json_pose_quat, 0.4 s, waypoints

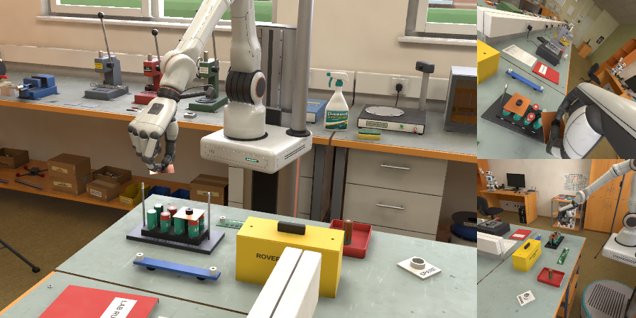R 584 43 168, 1 1 -100, 100 8 1, 5, tips 24 47 154, 26 82 156, 9 63 89, -14 60 80, -31 59 72. Base. Camera 1650 927 686, -81 -48 -33, -52 85 2
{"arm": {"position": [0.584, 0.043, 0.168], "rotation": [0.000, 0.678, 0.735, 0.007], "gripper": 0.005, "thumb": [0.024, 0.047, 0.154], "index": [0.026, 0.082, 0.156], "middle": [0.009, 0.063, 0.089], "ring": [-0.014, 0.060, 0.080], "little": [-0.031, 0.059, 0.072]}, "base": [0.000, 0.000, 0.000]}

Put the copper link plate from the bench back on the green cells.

{"arm": {"position": [0.594, 0.052, 0.169], "rotation": [-0.001, 0.600, 0.800, 0.009], "gripper": 0.000, "thumb": [0.025, 0.052, 0.152], "index": [0.026, 0.076, 0.154], "ring": [-0.015, 0.060, 0.080], "little": [-0.030, 0.059, 0.072]}}
